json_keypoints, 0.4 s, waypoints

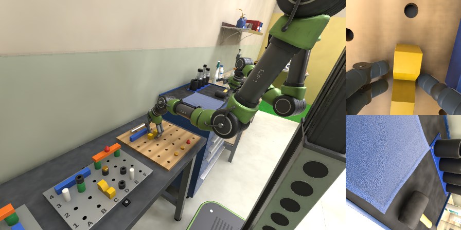R 382 -396 1094, 65 -37 -67, 58 -34 74, 126, tips 0 -75 146, 12 74 147, -12 74 147. L 562 106 883, 0 0 -100, 100 0 0, 32, tips 0 25 145, 12 -24 147, -12 -24 147. Base. Camera 80 728 1439, 45 -76 -47, -82 -56 11
{"right": {"points": [304.7, -351.5, 1174.1, 340.0, -371.0, 1039.5, 424.5, -420.0, 1148.1], "thumb": [0.0, -74.9, 145.6], "index": [11.5, 73.7, 146.7], "middle": [-11.5, 73.7, 146.7]}, "left": {"points": [562.5, 106.7, 1003.3, 588.4, 106.3, 883.3, 536.5, 106.1, 883.3], "thumb": [0.0, 25.1, 145.3], "index": [11.5, -23.9, 146.6], "middle": [-11.5, -23.8, 146.7]}, "base": [0.0, 0.0, 0.000]}

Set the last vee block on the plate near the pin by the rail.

{"right": {"points": [304.6, -351.2, 1174.1, 339.9, -370.8, 1039.6, 424.4, -419.7, 1148.2], "thumb": [0.0, -74.8, 145.6], "index": [11.5, 73.6, 146.8], "middle": [-11.5, 73.6, 146.8]}, "left": {"points": [563.9, 106.1, 1002.1, 584.9, 106.5, 882.0, 542.3, 105.6, 882.1], "thumb": [0.0, 20.1, 145.3], "index": [11.5, -18.9, 146.6], "middle": [-11.5, -18.8, 146.8]}, "base": [0.2, 0.0, 0.000]}
